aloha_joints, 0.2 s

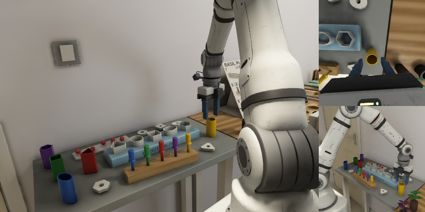R joints 36 25 109 0 46 -38, 461 -286 96, 0 1 -100, 3 -100 -1, 54. Torso joints 453. Base. Camera -94 346 409, 78 -54 -31, -58 -81 -6
[0.621, 0.432, 1.908, 0.005, 0.807, -0.656, 0.49, 0.453, 0.000, 0.000, 0.000]

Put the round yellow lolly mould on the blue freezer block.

[0.621, 0.460, 1.919, 0.006, 0.768, -0.656, 0.49, 0.453, 0.000, 0.000, 0.000]
